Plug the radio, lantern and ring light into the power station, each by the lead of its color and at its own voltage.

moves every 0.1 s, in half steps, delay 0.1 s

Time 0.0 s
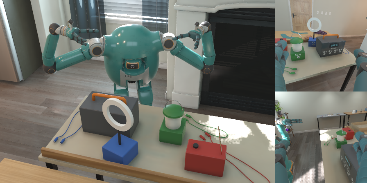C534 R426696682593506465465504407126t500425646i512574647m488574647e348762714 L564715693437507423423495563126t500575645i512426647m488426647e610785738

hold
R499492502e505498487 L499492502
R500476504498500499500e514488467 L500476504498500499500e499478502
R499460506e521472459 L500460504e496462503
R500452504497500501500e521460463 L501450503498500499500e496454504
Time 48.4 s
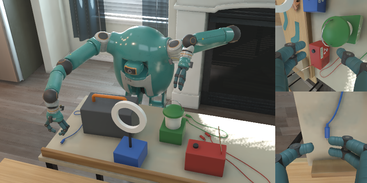C534 R387786577501600497595498470025t500479630i512520631m488520630e388730654 L543726592474577441531564570060t500540645i512462647m488462647e622691665

R510520503
R518542505500502500500
R522556505
R520556505500502500500
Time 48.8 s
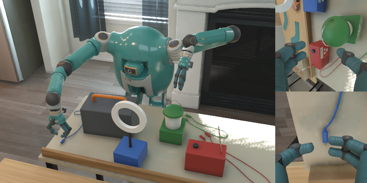C534 R390792578501600497595498469025t500479630i512520631m488520630e388733654 L543726592474577441531564570060t500540645i512462647m488462647e622691665

R512548504
R504538500
R501526498
R500514500
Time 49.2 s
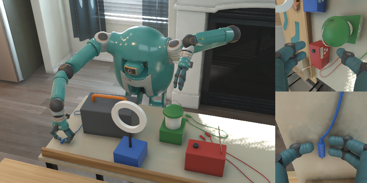C534 R392802578501600497595498469025t500479630i512520631m488520630e389738655 L543726592474577441531564570060t500540645i512462647m488462647e622691665

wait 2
Rt500504500i500496500m500496500
R500506500t500505500m500495500
hold
Rt500503501i500496501m500495500
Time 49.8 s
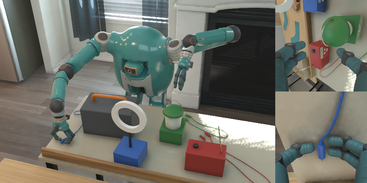C534 R392803578501600497595498469019t500481629i512518630m488518630e389739655 L543726592474577441531564570060t500540645i512462647m488462647e622691664

Rt500502501i500496501m500496500
R499506502t500502501m500496501
Rt500503501i500496501m500495501
Ri500496501m500500501
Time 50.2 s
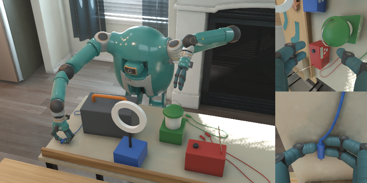C534 R392802578501600497595498469012t500484629i512514630m488513630e389739655 L543726592474577441531564570060t500540645i512462647m488462647e622691664

Rt500498501i500496501m500501500
Rt500498500i500495500
Ri500495500
Ri500495500
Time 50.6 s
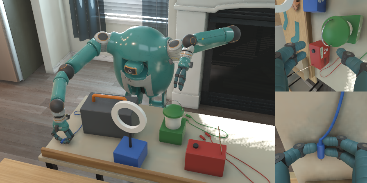C534 R392802578501600497595498469010t500484629i512511630m488513631e389739655 L543726592474577441531564570060t500540645i512462647m488462647e622691664

Ri500496501
Rt500504499i500498499m500497499
Rt500512495i500493496m500491496
Rt500518489i500488492m500485492
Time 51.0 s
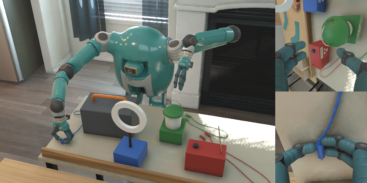C534 R392802578501600497595498469010t500483629i512508630m488513631e389739655 L544726592474577441531564570060t500540645i512462647m488462647e622691665

R497504501t500519488i500486491m500484491
R499494502t500518488i500485491
R499482502e493484501
R498464499e491476500
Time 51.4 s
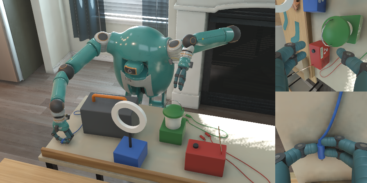C534 R392802578501600497595498469005t500487628i512508629m488512630e389739655 L543726591474577441531564570060t500540645i512462647m488462647e622691664

R498454499t500518488m500484491
R503460499
R501470498
R499486502
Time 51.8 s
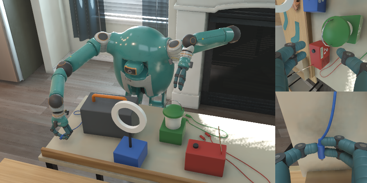C534 R392794578501600497595498469005t500487628i512508629m488512630e387734655 L543726592474577441531564570060t500540645i512462647m488462647e622691665

hold
hold
hold
R504470504
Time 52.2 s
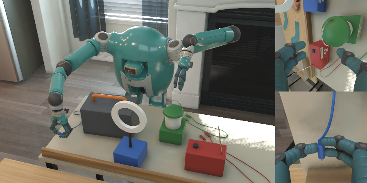C534 R392792578501600497595498469005t500487628i512508629m488512630e387733655 L543726592474577441531564570060t500540645i512462647m488462647e622691665

R509438509498500499500
R509414513
R509406518498502499500
R511396519496502498500
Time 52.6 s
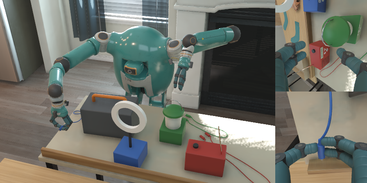C534 R393778581501600496595498469005t500487628i512508629m488512630e384729657 L543726592474577441531564570060t500540645i512462647m488462647e622691665

R512396520e485448512
R512400524498500499500
R515408532498502499500
R519426546496502498500
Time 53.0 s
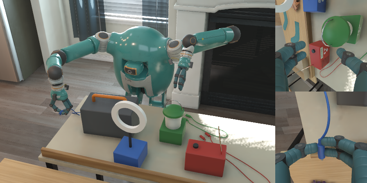C534 R396756586501600493595497468005t500487628i512508629m488512630e380718660 L543726591474577441531564570060t500540645i512462647m488462647e622691664

R522448563e464472545
R526472581498500499500e453474562
R531488594497500496500e450484571
R534500602
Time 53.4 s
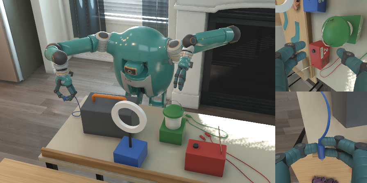C534 R401746601501600490594496468005t500487628i512508629m488512630e372712669 L543726591474577441531564570060t500540645i512462647m488462647e622691665

R534498605497500496500
R534504605
R534500605499502497500
R534500607499502497500
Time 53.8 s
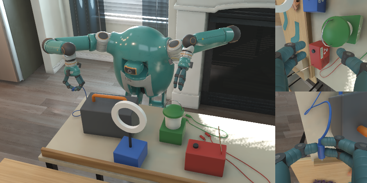C534 R408746623502599488594494467005t500487628i512508629m488512630e364711685 L543726591474577441531564570060t500540645i512462647m488462647e622691665

R534500605497500496500e479476577
R541502597e485476564
R547506584499500497500e494478544
R558510558499502497500e498490508
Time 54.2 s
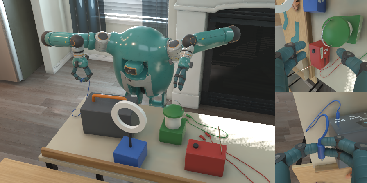C534 R416747645503599485594492467005t500487628i512508629m488512630e359706700 L543726592474577441531564570060t500540645i512462647m488462647e622691664

R571516533497502496500
R587524506
R598528484498500499500
R601530473498500499500
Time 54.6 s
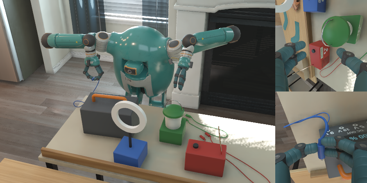C534 R432751651504599483594491466005t500487628i512508629m488512630e361707693 L543726592475577441531564570060t500540645i512462647m488462647e622691664

R602532471496500498500
R602532471
R603532474496500498500
R602532471496502498500
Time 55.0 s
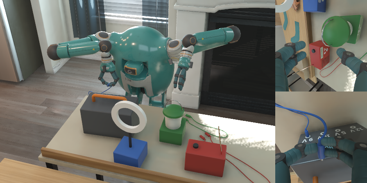C534 R454757644504598481594490466005t500487628i512508629m488512630e376712666 L543726592475577441531564570060t500540645i512462647m488462647e622691664

R602532471496502498500
R601532473496500500500
R599530474496500500500e595508445
R589526475496500498500
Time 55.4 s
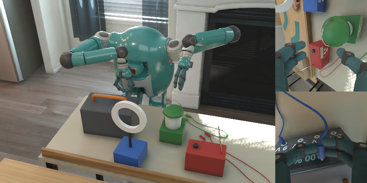C534 R476764638504598479593489466005t500487628i512508629m488512630e396715648 L543726591475577441531564570060t500540645i512462647m488462647e622691664

R576522478496500498500
R555518485496500498500
R534512490
R516504495
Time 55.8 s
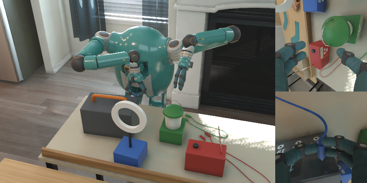C534 R491769634504597477593488465005t500487628i512508629m488512630e413717640 L543726591474577441531564570060t500540645i512462647m488462647e622691664

hold
hold
hold
hold
B501502500
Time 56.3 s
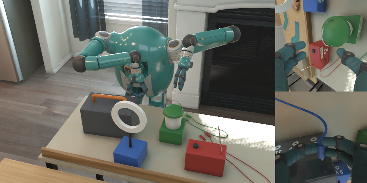C534 R492769634505597477593487465005t500487628i512508629m488512630e414718640 L543726591474577441531564570060t500540645i512462647m488462647e622691664

B504507500
B509515501
B513522501
B516528501
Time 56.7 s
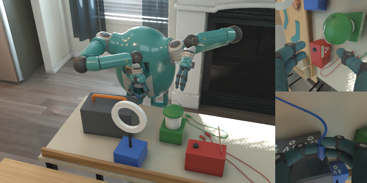C534 R495769630505597477593487466005t500487628i512508629m488512630e417718637 L546726588475576441531564570060t500540645i512462647m488462647e625691662

B518531500
B519532500
B518531501
B516528501
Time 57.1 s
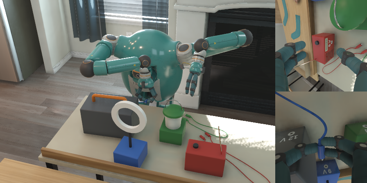C534 R506769618505597477593487466005t500487628i512508629m488512630e427718626 L557726576475577441530564570060t500540645i512462647m488462647e635691651

B513523501
B510516500
B505508500
R496500503
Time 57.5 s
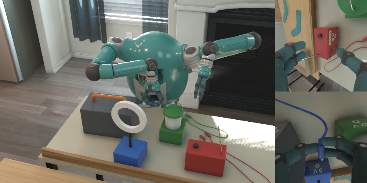C534 R513769610505597477593487466005t500487628i512508629m488512630e435718617 L565726568474577441530564570060t500540645i512462647m488462647e643691643

hold
hold
hold
hold
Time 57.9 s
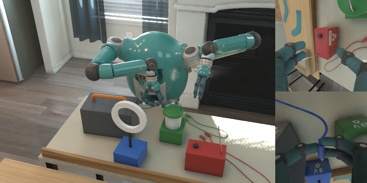C534 R513769611505597477593487466005t500487628i512508629m488512630e435718617 L564726569475577441530564570060t500540645i512462647m488462647e643691642

L500500500
hold
hold
hold
R495466502498502504500 Lt500495500i500505500m500505500
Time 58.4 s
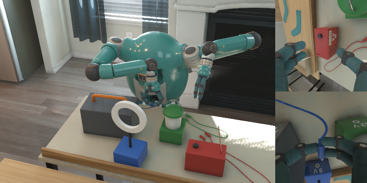C534 R513769611505597477593487466005t500487628i512508629m488512630e435718617 L565726569475577441530564570060t500540645i512462647m488462647e643691642

R487432503496504507500 Lt500488500i500512500m500512500
R476412503495506509500 Lt500488500i500512500m500512500
R467414503495508509500e486412520 Lt500488500i500512500m500513500
R457432505495508509500e474418525 Lt500488500i500512500m500513500
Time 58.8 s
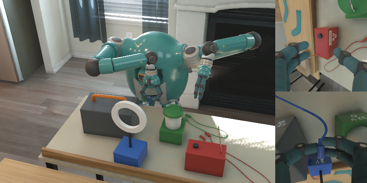C534 R510757611500597475593490464005t500487628i512508629m488512630e436709617 L565726569475577441530564570043t500531646i512470647m488471647e643691642

R453452505495506509500e470448523 Lm500508500
R460478504497504505500e470472519 Lt500491497i500507498m500507498
R471492503498502504500e478476516 Lt500497500i500503500m500504500
R484500501 Lt500493498i500506498m500507498
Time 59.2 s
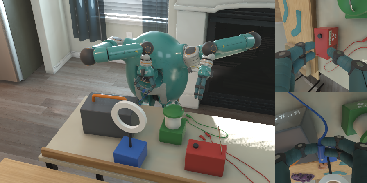C534 R500746612494596471591494460005t500487628i512508629m488512630e430696622 L565726569475577441530564570021t500519645i512481647m488482647e643691642

Lt500483493i500514495m500514495
R500500500 Lt500498500i500502500m500502500
Lt500490496i500508497m500509497
Lt500509505i500494503m500493503
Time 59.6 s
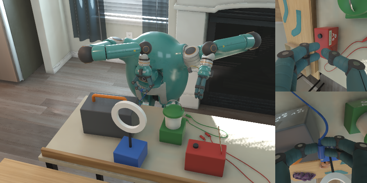C534 R498746612493595471591495460005t500487628i512508629m488512630e428695624 L565726569475577441530564570000t500507641i512491643m488492644e643691642

hold
L498502499
L499502497
hold
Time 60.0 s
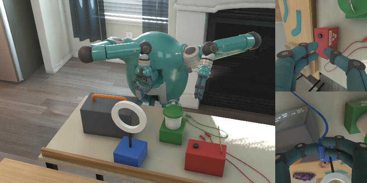C534 R498746612492596471591495460005t500487628i512508629m488512630e428695623 L565726569475577441530564570012t500515645i512486646m488486646e643691642

hold
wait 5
B500501500
B500507500
B499515500
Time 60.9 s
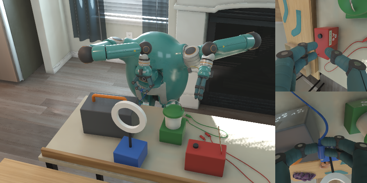C534 R499746612493596471591495460005t500487628i512508629m488512630e428695623 L565726569475577441530564570014t500516646i512485646m488485646e643691642

B498523500
B498528500
B498530500
B499530500
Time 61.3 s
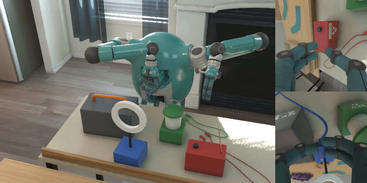C534 R509746610492595471591495460005t500487628i512508629m488512630e437695621 L575726566475577441530564570014t500516646i512485646m488485646e652691640

B499527500
B499522501
L497500501 B499515501
hold
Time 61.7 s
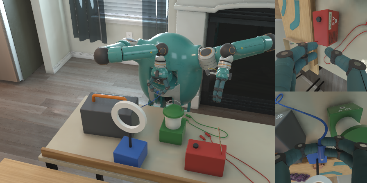C534 R520746607492596471591495460005t500487628i512508629m488512630e448695618 L586727563475577441530564570014t500516646i512485646m488485646e663691637

hold
hold
hold
hold
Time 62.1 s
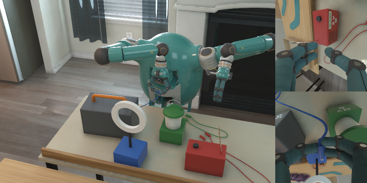C534 R520746607493596471591495460005t500487628i512508629m488512630e450695618 L586726563475577441530564570014t500516646i512485646m488485646e665691637

hold
hold
hold
hold
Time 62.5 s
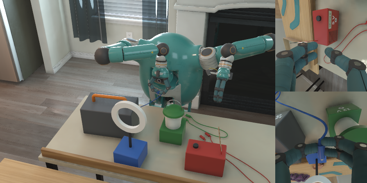C534 R520746607493596471591495460005t500487628i512508629m488512630e450695618 L586726563475577441530564570014t500516646i512485646m488485646e665691637

hold
hold
hold
hold
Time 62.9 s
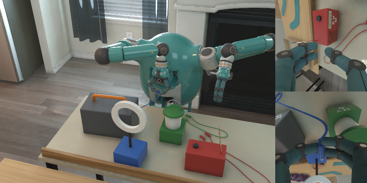C534 R520746607493596471591495460005t500487628i512508629m488512630e450695618 L586726563475577441530564570014t500516646i512485646m488485646e665691637

hold
hold
hold
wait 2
R472500488508502506500 L479518480497520492500
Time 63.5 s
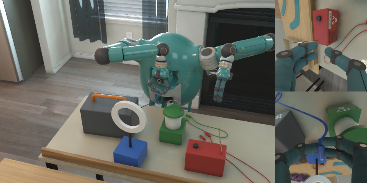C534 R520746607493596471591495460005t500487628i512508629m488512630e450695618 L586726563475577441530564570014t500516646i512485646m488485646e665691637

R445502472512502513500e469490518 L455536460496542485500
R429506455504504513500e455484527 L438552442494558481500
R426510442496506512500e461492525 L428558434490568479500
R434516426503506517500 L424562433486572479500
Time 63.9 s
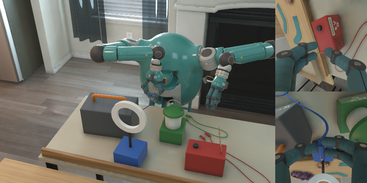C534 R508747600484596475590504458005t500487628i512508629m488512630e444693621 L576735554465578448558562553014t500516646i512485646m488485646e662695624

R446524412514506521500 L422564432482574482500
R461528409529506523500e546500476 L428560434480570486500
R471528411537506523500e573484472 L430552440479566487500
R481530423537506519500e587486470 L424548446477566488500
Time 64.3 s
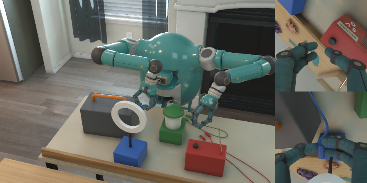C534 R497753582469595491586524456005t500487628i512508629m488512630e445695620 L559748540450577460582557507014t500516646i512485646m488485646e654707604

R483540436535504515500e585508469 L412550449471570490500
R488548453523502512500e565528473 L401548452468572493500
R492558476512500506500e535538480 L396544458467572494500
R496562489505500503500 L388534468463572497500
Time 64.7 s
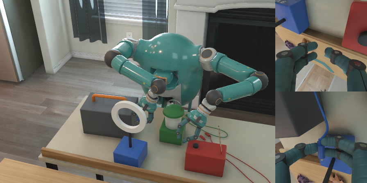C534 R494762570459590514582543461005t500487628i512508629m488512630e462697613 L539759530438574474575547454014t500516646i512485646m488485646e640720589

R499566497 L385528480462570501500
R500566500 L381520487460570504500
R500566500 L380514493458568508500e396540470
R500566500 L385514498457564510500e397534477
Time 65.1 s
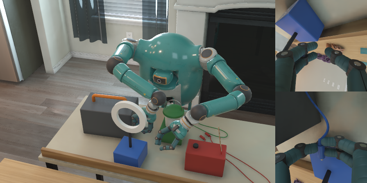C534 R494776570459590516581544462005t500487628i512508629m488512630e464705611 L513764526427567489539529413014t500516646i512485646m488485646e619732578

R500564500 L395518499459556511500e399534487
R499562502 L415522500466544510500e413532494
R500550500 L437518500475532510500e433522500
R500540500 L464524500486520506500
